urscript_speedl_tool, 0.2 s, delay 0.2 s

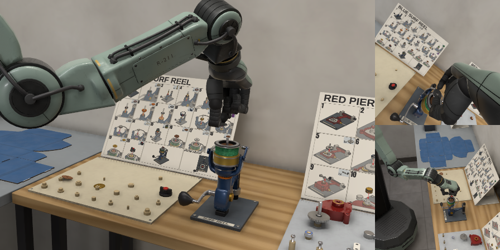R 86 226 884, 0 100 3, 41 -3 91, 11, tips 22 34 129, 24 77 131, 8 52 82, -13 50 72. Base. Camera 440, 1 25 97, 100 -5 0

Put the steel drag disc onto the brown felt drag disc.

speedl(in_tool([-0.008, 0.003, 0.000, 0.00, -0.02, 0.02]), a=5)
rq_move(239)
set_thumb([0.005, 0.003, 0.000])
set_index([0.000, 0.000, 0.000])
set_middle([0.000, 0.000, 0.000])
set_ring([0.000, 0.000, -0.005])
set_base([0.000, 0.000, 0.00])
